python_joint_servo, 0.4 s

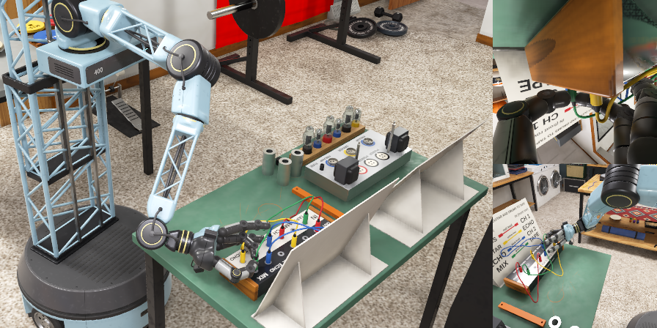R joints 5 88 -43 80 -35 -93 -38, 900 -252 92, 85 48 -21, -45 87 18, 6, tips 0 -18 158, 30 94 176, 0 11 159, -30 94 176. Torso joints 643. Base. Camera 1485 -1293 1184, -43 71 -55, 83 55 5
arm.servo_j([0.084, 1.531, -0.748, 1.398, -0.604, -1.628, -0.655])
arm.gripper.move(0.006)
arm.move_thumb(0.000, -0.018, 0.158)
arm.move_index(0.030, 0.094, 0.176)
arm.move_middle(0.000, 0.011, 0.159)
arm.move_ring(-0.030, 0.094, 0.176)
torso.move(0.643)
base.move(0.000, 0.000, 0.000)

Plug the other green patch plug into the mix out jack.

arm.servo_j([0.079, 1.543, -0.757, 1.386, -0.633, -1.599, -0.631])
arm.gripper.move(0.000)
arm.move_thumb(0.000, 0.000, 0.146)
arm.move_index(0.030, 0.095, 0.176)
arm.move_middle(0.000, -0.016, 0.140)
arm.move_ring(-0.030, 0.095, 0.176)
torso.move(0.642)
